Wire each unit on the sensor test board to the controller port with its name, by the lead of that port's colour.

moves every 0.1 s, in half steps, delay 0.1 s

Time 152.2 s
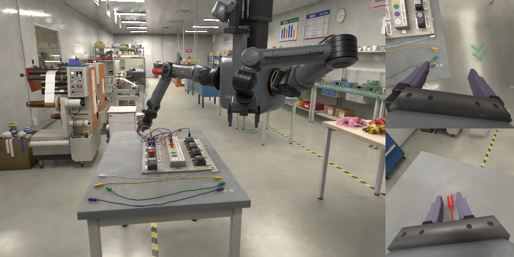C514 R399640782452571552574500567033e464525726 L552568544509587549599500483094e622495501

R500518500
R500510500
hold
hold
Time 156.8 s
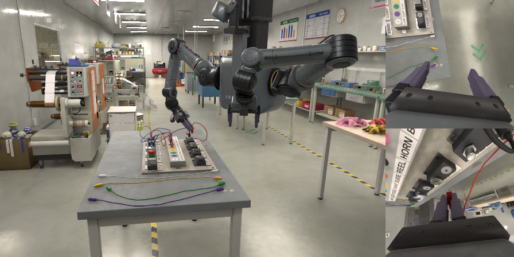C514 R498619701560571463552500586013e472492723 L552568544509587549599500483094e622495501

R498542501
R498524501
R498510501
hold
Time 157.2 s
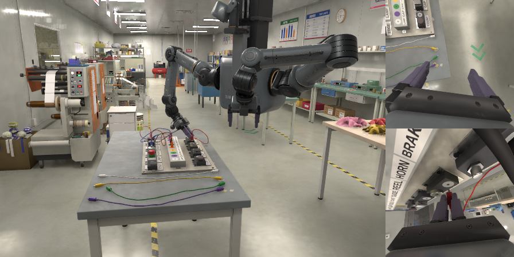C514 R498627701560571464552500586013e470498724 L552568544509587549599500483094e622495501

R500500500
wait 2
R500506500499500496500
R502512499496500495500
R502514499
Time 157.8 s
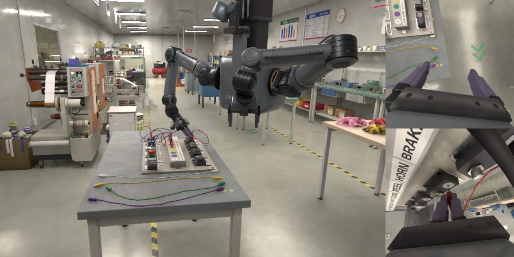C514 R498628701561570463552500586013e469500724 L552568544509587549599500483094e622495501

R500512500
R499512503
R497512503503500501500
R498512501
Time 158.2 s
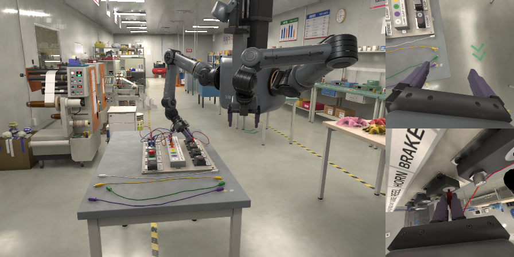C514 R498630701562569462552501586013e468503725 L552568544509587549599500483094e622495501

R499512498
R499512498501500504500
R502514499
R501514502500500500500
